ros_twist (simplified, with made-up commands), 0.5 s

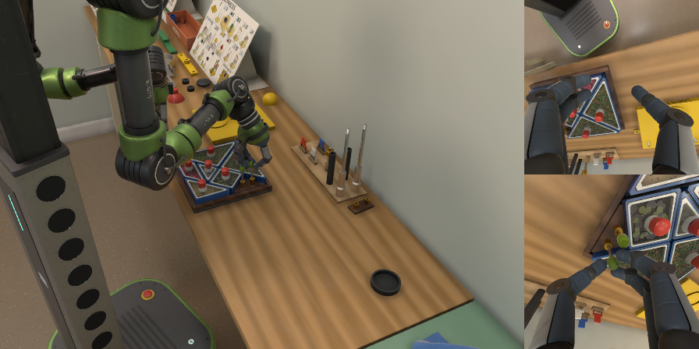R 419 -158 896, 5 11 -99, -36 93 8, 8, tips 0 -15 145, 12 14 147, -12 5 144. L 307 118 947, -3 -4 -100, 62 79 -5, 54, tips 0 36 145, 12 -35 147, -12 -35 146. Base. Camera -346 -1024 1774, 53 57 -62, 73 -68 0

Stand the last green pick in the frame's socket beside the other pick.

right_twist: {linear: {x: 0.002, y: -0.024, z: 0.082}, angular: {x: -0.01, y: 0.01, z: -0.03}}
right_gripper: {position: 0.055}
right_thumb: {thumb_x: 0.000, thumb_y: -0.039, thumb_z: 0.002}
right_index: {index_x: 0.000, index_y: 0.039, index_z: 0.000}
right_middle: {middle_x: 0.000, middle_y: 0.056, middle_z: 0.005}
left_twist: {linear: {x: 0.110, y: 0.156, z: 0.078}, angular: {x: 0.00, y: 0.00, z: 0.00}}
left_gripper: {position: 0.055}
left_thumb: {thumb_x: 0.000, thumb_y: 0.000, thumb_z: 0.000}
left_index: {index_x: 0.000, index_y: 0.000, index_z: 0.000}
left_middle: {middle_x: 0.000, middle_y: 0.000, middle_z: 0.000}
cmd_vel: {linear: {x: 0.000, y: 0.000}, angular: {z: 0.000}}
